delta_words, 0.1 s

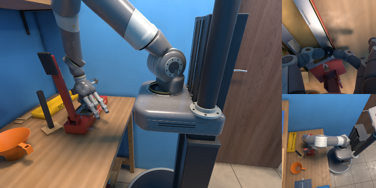R -292 431 713, 13 99 -2, 81 -12 -58, 19, tips 0 -23 158, 30 104 172, 0 19 159, -30 101 174. Base. Camera 511, 0 43 90, 100 1 0

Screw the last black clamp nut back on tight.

R left 1 down 2 near 1 tipaway 0 close 15t500503499i500500500m500495498r500499500
